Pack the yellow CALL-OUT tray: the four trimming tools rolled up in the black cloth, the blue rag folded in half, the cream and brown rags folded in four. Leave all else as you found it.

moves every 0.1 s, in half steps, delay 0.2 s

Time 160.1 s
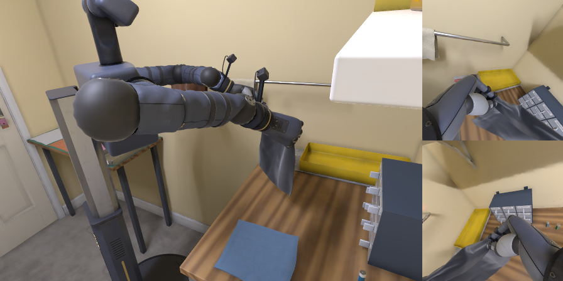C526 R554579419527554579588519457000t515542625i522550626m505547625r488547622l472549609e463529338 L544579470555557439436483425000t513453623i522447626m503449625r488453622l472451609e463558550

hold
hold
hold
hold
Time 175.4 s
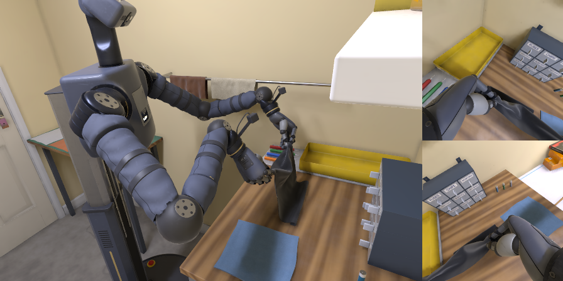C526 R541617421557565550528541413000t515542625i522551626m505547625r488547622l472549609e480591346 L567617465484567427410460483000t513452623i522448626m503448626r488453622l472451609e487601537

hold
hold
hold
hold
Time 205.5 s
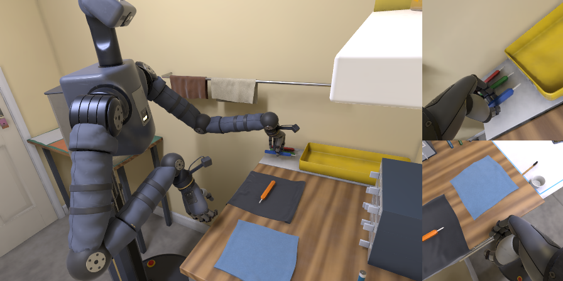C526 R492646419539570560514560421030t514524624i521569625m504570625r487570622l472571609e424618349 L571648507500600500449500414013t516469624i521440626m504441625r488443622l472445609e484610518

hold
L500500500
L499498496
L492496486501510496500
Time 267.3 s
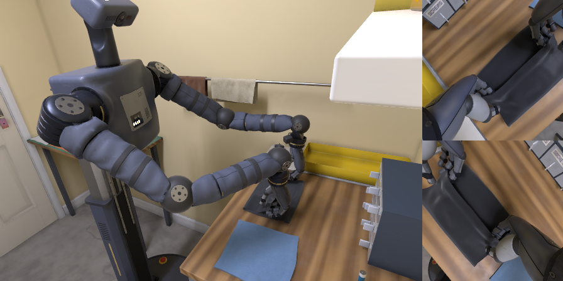C526 R539652422444578527578561488015t515532624i520561625m504562625r487561622l472562609e473600379 L565652466445578529444439556015t515468624i520439625m504438625r487439621l473437609e510601505

R513500488e512484497 L515500494
R512498489i500501500m500501500r500501500e511482493 L517498494i500499500
R511492487 L517494495
R511488485 L518488497t500501500m500499500r500499500
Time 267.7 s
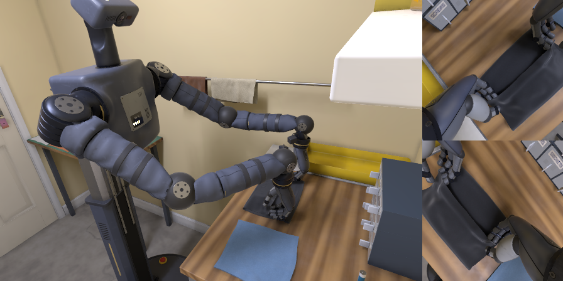C526 R542652420444578527578561488015t515531624i521561625m504561625r487562622l472564609e475598379 L568652465445578529444439556015t515468624i521439625m504438625r487438622l472436609e513598501

R510486483 L518486499
R508482483t500499500i500501500m500501500r500501500l501501500 L519482501i500499500m500498500r500499500l500498500
R502472485 L516472504t500501500r500499500
R498462484t500498500i500502500m500502500r500502500l500502500 L512462507t500502500i500498500m500498500r500498500l500498500
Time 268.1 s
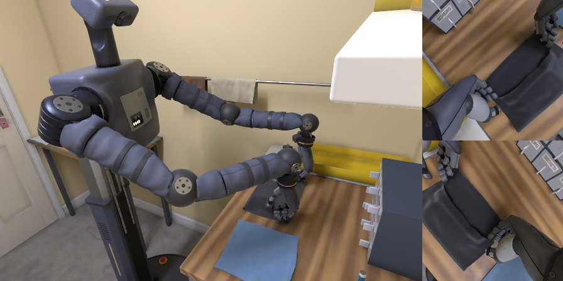C526 R545650417444578527578561488016t515531624i521562625m504562625r487563622l472564609e477595378 L572650464445578529444439556016t515469624i521438625m504438625r487437622l472436609e515593498

R496458485 L511456510
R496460486 L511460510
R498476492 L506476507
hold
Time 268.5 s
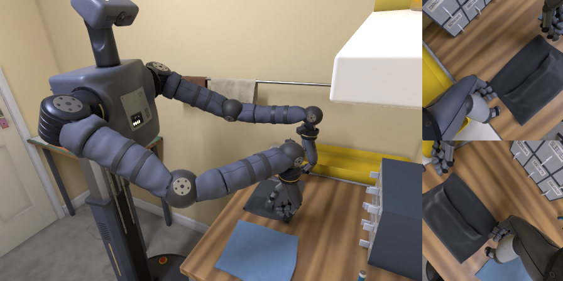C526 R545642413444578527579561488020t515530624i521564625m504564625r487565622l472566609e477593374 L575642465445578529443439556020t515471624i521436625m504436625r487435622l472433609e518589498

R500500500 L500500500
hold
hold
hold
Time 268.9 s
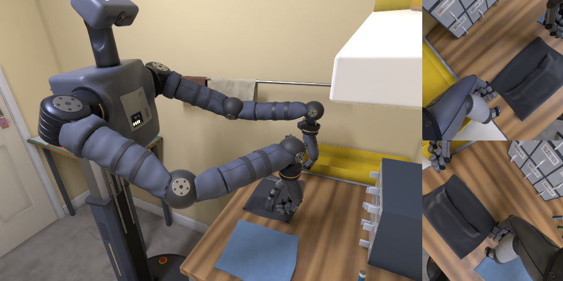C526 R545639412444578527579561488020t515529624i521564625m504565625r487565622l472567609e477593373 L576639466445578529443439555020t515471624i521436625m504435625r487435622l472433609e518588498

hold
R499500502
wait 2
R499498496t500499500i500501500m500501500r500501500l500501500 L496498499499500498500t500501500i500499500m500499500r500499500l500499500
R496498485497492490500 L486496493496498491500t500503500i500497500m500497500r500497500l500497500
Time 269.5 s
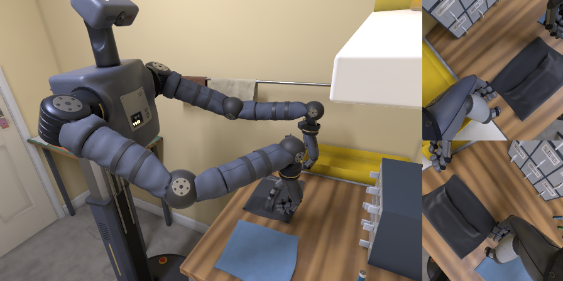C526 R544639412444578527578561488020t515529624i521564625m504565625r487565622l472567609e477593373 L576639466445578529443439556020t515471624i521436625m504435625r487435622l472433609e518587498

R493498473495482483500t500498500i500501500m500501500r500501500l500502500 L476492488494496483500t500504500i500496500m500496500r500496500l500496500
R489498468493478479500t500499500r500501500 L470490487493496481500t500505500i500496500m500496500r500496500l500495500
R489496468493478479500t500498500i500501500m500501500r500502500l500502500 L468490488491496482500i500497500m500497500r500497500
R489498468494480479500i500501500m500501500 L468494488491496480500t500504500i500495500m500496500r500496500l500495500
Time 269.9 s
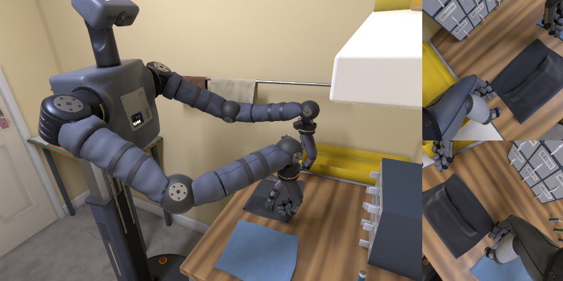C526 R544639409447582522583555492022t515528624i521565625m504565625r487566622l472568609e475594369 L574639465450582527439445556026t515473624i521433625m504433625r487432622l472431609e515594503

R492498469494480479500i500502500m500502500 L470496487491496480500t500503500r500496500
R493500473494478479500r500501500l500501500 L470496489491496482500t500505500i500495500m500495500r500495500l500495500
R495498474494478479500t500498500i500502500m500502500r500501500l500502500 L468496490491496482500
R495498474494480479500r500501500 L466496490491496482500t500506500i500495500m500495500r500495500l500495500
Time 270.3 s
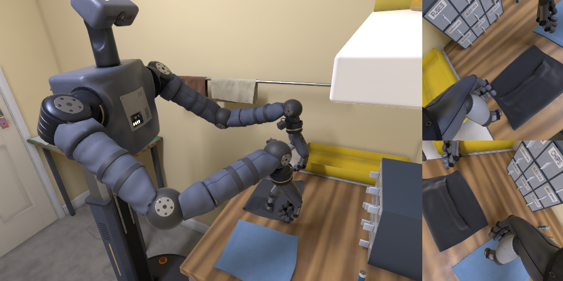C526 R542639402459591510591541504025t515527624i521567625m504567625r487568622l472569609e469597360 L567637461463591520429459558035t515478624i521428625m504428625r487427622l472425609e507604512

R496500478494480479500i500501500m500501500r500502500 L466498490491496482500t500504500i500497500r500497500l500497500
R499500482494480479500i500501500 L467498492491494482500t500506500i500495500m500495500r500495500l500495500
R499500482496480478500r500501500e471502468 L467498492491496480500t500503500i500497500l500497500
R499500482502482477500 L467500492493496479500t500506500i500494500m500494500r500494500l501495500
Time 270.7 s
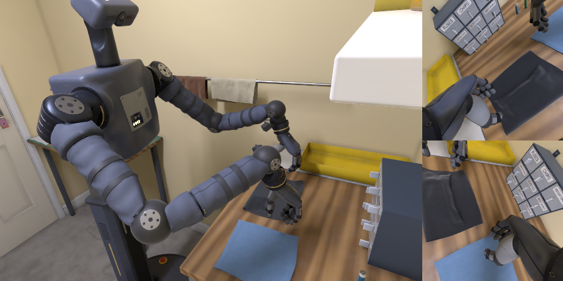C526 R542639396474597500595526517029t514525624i521569625m504569625r487569622l472571609e462599353 L561637459477596512423474558046t515484624i521422625m504423625r487422622l472420609e499611518

R502502483508482477500 L467500492493496481500t501503500i500497500m500497500r500497500
R502506483513484478500 L467500492491496482500t501506500i500495500m500495500r500495500l500495500
R502506483515484478500 L467502492489496482500t500503500
R502508485512484476500 L466504495487498483500t500505500i500495500m500495500r500495500l500496499
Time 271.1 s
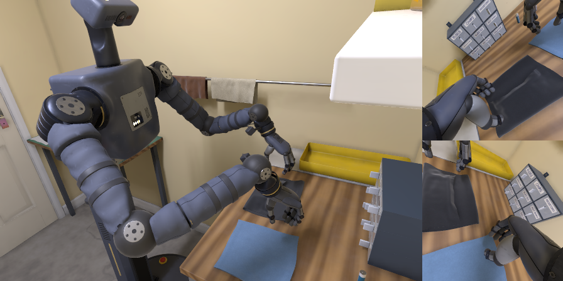C526 R543639392491600498595509531029t514525624i521569625m504569625r487570622l472571609e455601347 L554637457492599506418490556058t515489624i521417625m504417625r487416622l473414610e490616523

R502510485512484476500 L464504497487498483500
R504512484513484478500 L464506497489496480500t500505500i500495500m500495500r500495500l500496499
R504514484513482478500 L464508497489496480500
R504516484512482476500 L462510497489498482500t500505500i500495500m500495500r500495500l500496498
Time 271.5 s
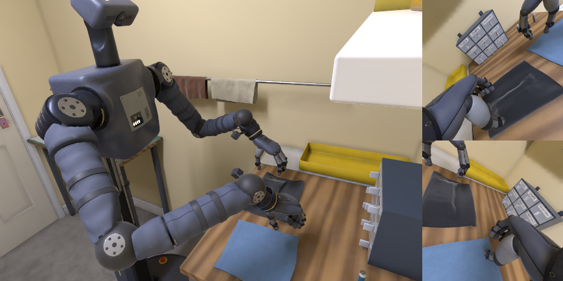C526 R544641389509599508590489543029t514525624i521569625m504569625r487570622l472571609e446603342 L547637455506600496416507554068t515494624i521412625m504412625r487411622l472409609e479621529

R505516486512484476500 L462512497489498482500t500504500
R505516488513484478500 L462512497487498483500t500505500i500495500m500495500r500495500l500495498
R507516488513484478500 L463512499487496483500t500504500l499494498
R507518488512484476500 L463512501489496480500t500504500i500496500m500495500r500496500l499494497
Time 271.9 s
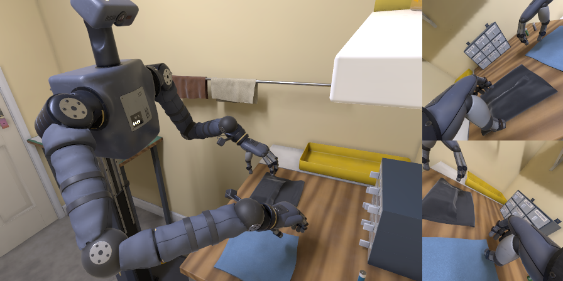C526 R546644386524595520580469552029t514525624i521569625m504569625r487570622l472571609e440605340 L540639454520597488417523551079t515500624i521406626m504406625r487406622l473408608e465624533

R506518490511486479500 L465512501489498482500t500503500m500497500
R505512495507490486500 L477508500493498489500
R502504499
hold
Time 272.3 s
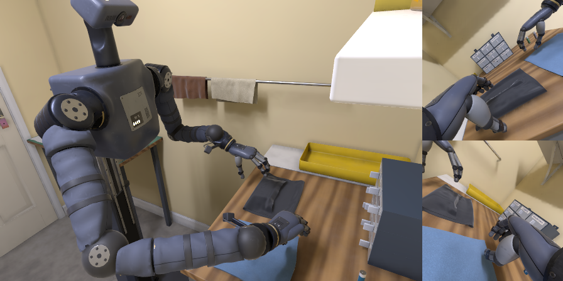C526 R548647384536588532567452557029t514525624i521569625m504569625r487570622l472571609e438610344 L532641454534592480421539546089t515505624i521401625m504401625r487401622l473404606e448626536

hold
hold
hold
Lt505497501i500497499m500499500
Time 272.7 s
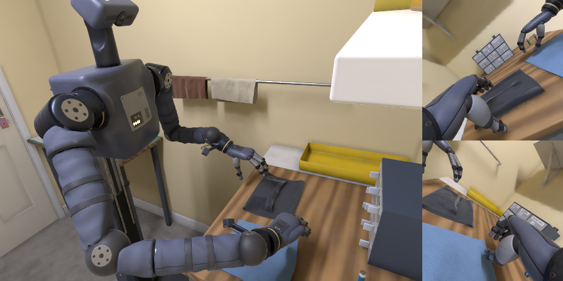C526 R548648384537587534564450558029t514525624i521569625m504569625r487570622l472571609e439611345 L531642454535591480421541545090t515506624i521401625m504401625r487401622l473404607e446626536

Lt533477500i501488496m500491500r500496499l499496498
Lt555449487i503469484m500475496r499485496l497494497
Lt550426468i505463476m501460487r497471489l493483490
Lt515419454m501463482r496464481l490478483
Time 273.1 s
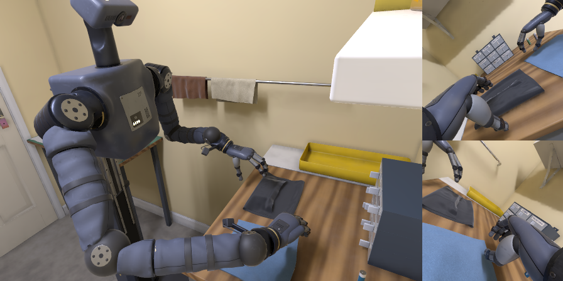C526 R548648384537587533564450558029t514525624i521569625m504569625r487570622l472571609e439611345 L531642454535591480421541546088t526500626i521396624m504398625r487400622l473404606e446626536

Lt490441462m501479487r497477486l490480482
Lt480468480i501494493m500490491r499490492l494490489
Lt490489494m500494494r499493493
Lt491495498i500498497m500495495l499497496
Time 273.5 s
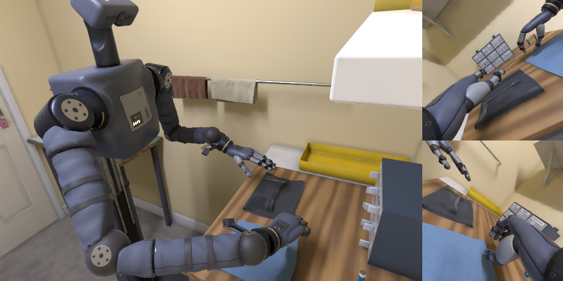C526 R548648384537587533564450558029t514525624i521569625m504569625r487570622l472571609e439611345 L531642454535591480421541546037t571409581i526360601m504354609r483362605l463384593e446626536

Lt498499501i500501502
Lt515518512i498509510m500505505r500501501l500498498
Lt519547530i496520518m500520515r502510509l501500500
Lt497575544i496527521m499531518r503519516l505506506
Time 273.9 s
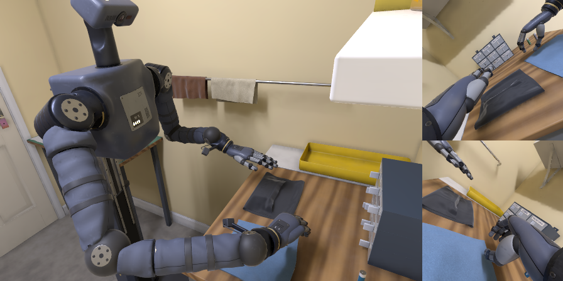C526 R548648384537587533564450558029t514525624i521569625m504569625r487570622l472571609e439611345 L531642454535591480421541546030t558397575i527357597m504348603r482355598l461381590e446626536

Lt454589537i497525516m499533514r504529518l509512511
Lt445565520i498518509m500523508r503526513l508510508
Lt457540502i499510504m500514503r502518507
Lt481518497l502503503
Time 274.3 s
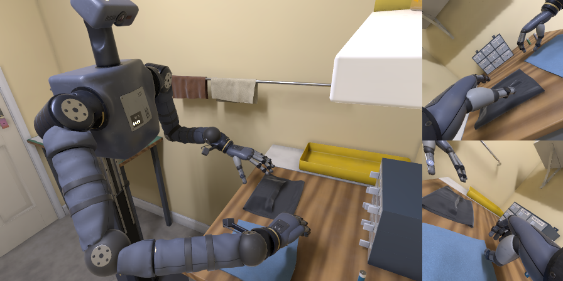C526 R548648384537587533564450558029t514525624i521569625m504569625r487570622l472571609e439611345 L531642454535591480421541546075t559472621i522384620m504379622r486376615l466386596e446626536

Ll501501501
Lt497503499l501501501
Lt498497501i500503502m500503501r500502500l501503502
R501494504499506504500 L513494503501502502500t499495502i500505502m500502501r500504500l501505503
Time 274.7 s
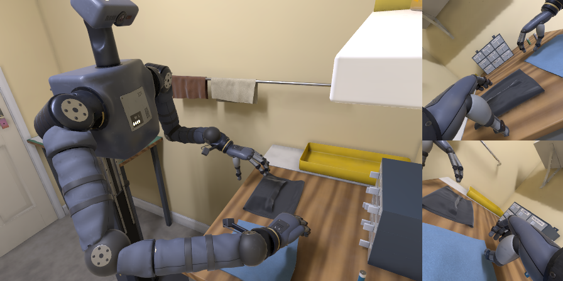C526 R548648384537587533564450558029t514525624i521569625m504569625r487570622l472571609e439611345 L531642454535591480421541546096t517512623i521394624m504393625r487393621l471393601e446626536

R505486511496516509500r500499500 L531486508502504508500t500499500
R508482514494522510500 L542484512503504510500t500495501i500505501m500504500r500505500l500503502
R508482514494522510500i500499500 L543488514501504510500t500495501i500505500m500506500r500505500l500502501
R506486517497520511500 L542488512501504510500m500509500r500505500l500506503
